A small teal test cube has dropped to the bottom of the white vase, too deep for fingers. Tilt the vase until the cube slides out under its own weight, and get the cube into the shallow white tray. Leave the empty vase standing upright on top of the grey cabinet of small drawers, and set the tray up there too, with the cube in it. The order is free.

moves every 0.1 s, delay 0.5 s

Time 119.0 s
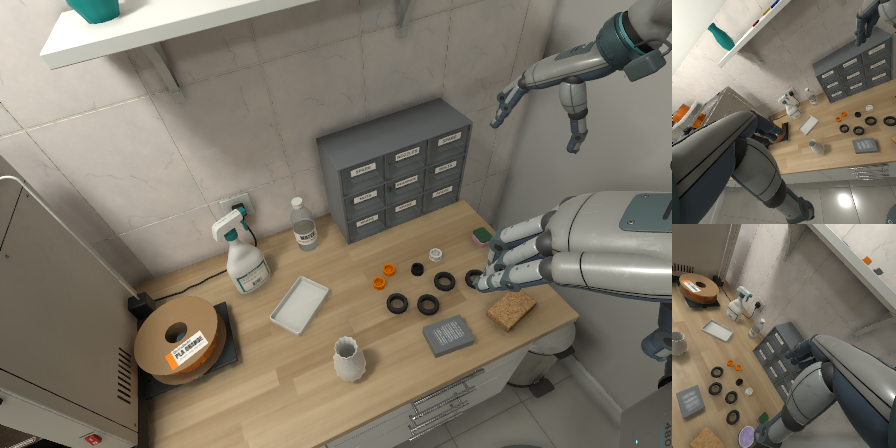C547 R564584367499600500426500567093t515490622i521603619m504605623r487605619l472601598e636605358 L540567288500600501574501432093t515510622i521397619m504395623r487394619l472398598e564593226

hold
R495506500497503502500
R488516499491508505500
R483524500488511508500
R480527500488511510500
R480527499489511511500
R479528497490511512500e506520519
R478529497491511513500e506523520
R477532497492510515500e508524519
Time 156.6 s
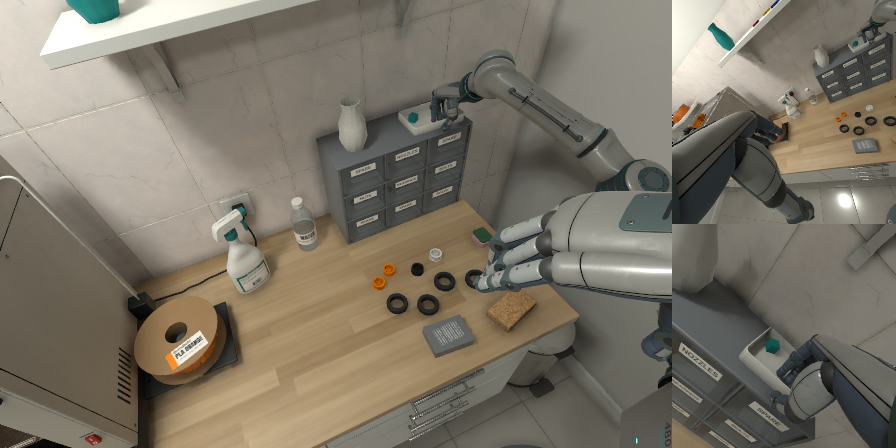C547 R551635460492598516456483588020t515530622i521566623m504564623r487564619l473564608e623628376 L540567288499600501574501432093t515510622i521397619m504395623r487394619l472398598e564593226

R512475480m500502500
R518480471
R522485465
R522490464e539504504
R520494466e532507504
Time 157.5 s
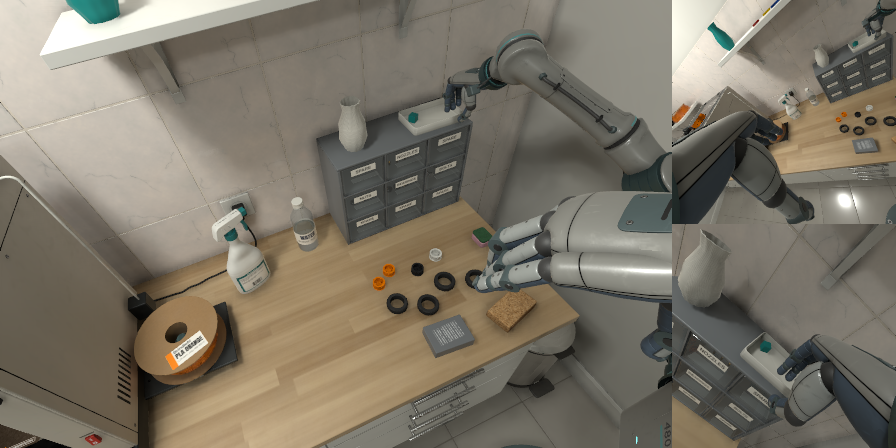C547 R558622447492598516456482588030t514525622i521570623m504570623r487571619l473572608e635623375 L540567288500600501574501432093t515510622i521397619m504395623r487394619l472398598e564593226

hold
R499501500
hold
hold
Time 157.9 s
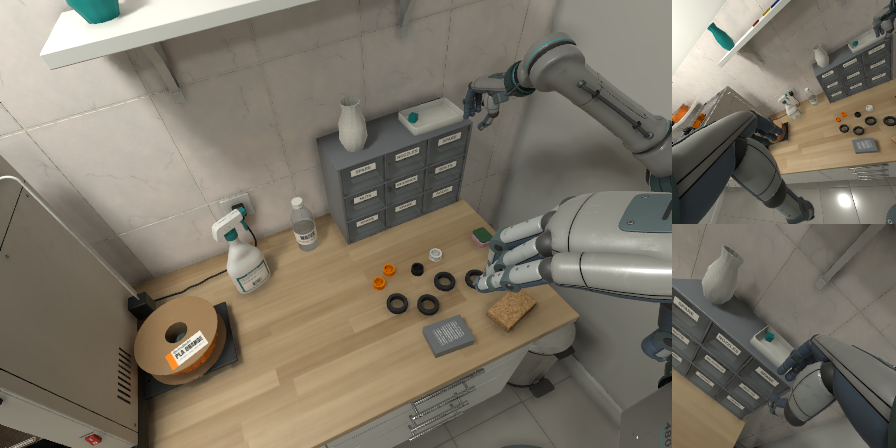C547 R566619434492598516456482588030t514525622i521570623m504570623r487571619l473572608e647626376 L540567288500600501574501432093t515510622i521397619m504395623r487394619l472398598e564593226

hold
hold
hold
hold
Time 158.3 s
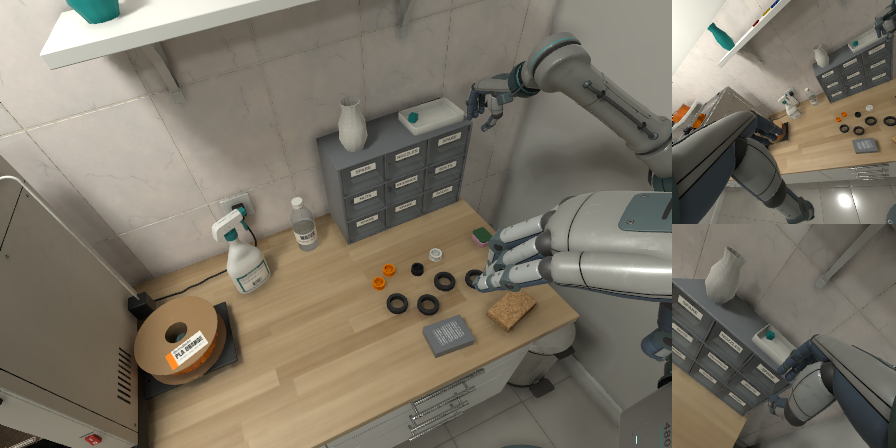C547 R566619433492598516456482588030t514525622i521570623m504570623r487571619l473572608e647626376 L540567288500600501574501432093t515510622i521397619m504395623r487394619l472398598e564593227

hold
hold
hold
hold
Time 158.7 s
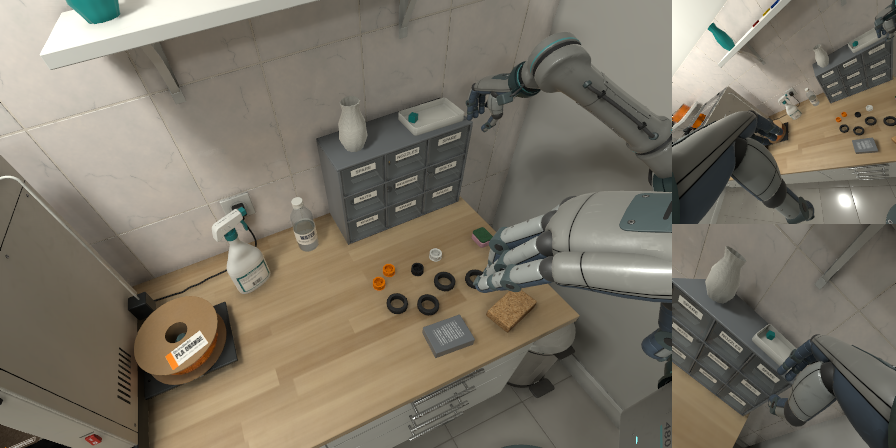C547 R566619433493598516456483588030t514525622i521570623m504570623r487571619l473572608e647626376 L540567288499600501574501432093t515510622i521397619m504395623r487394619l472398598e564593227

hold
hold
hold
hold
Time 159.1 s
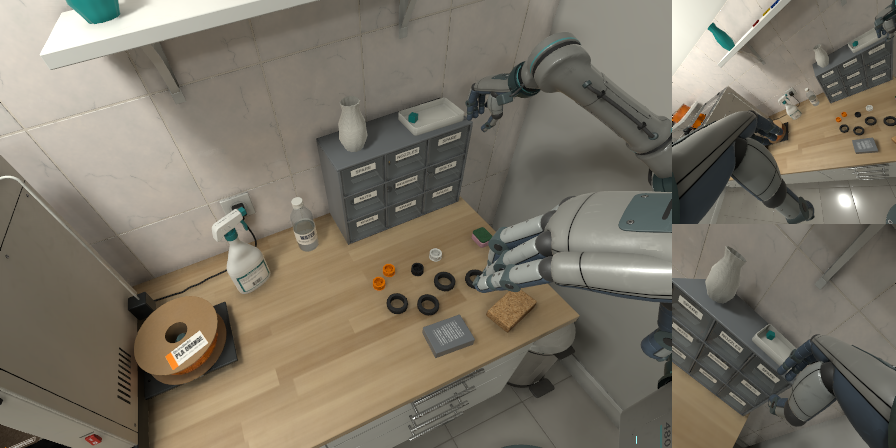C547 R566619433493598516456483588030t514525622i521570623m504570623r487571619l473572608e647626376 L540567288500600501574501432093t515510622i521397619m504395623r487394619l472398598e564593227

done
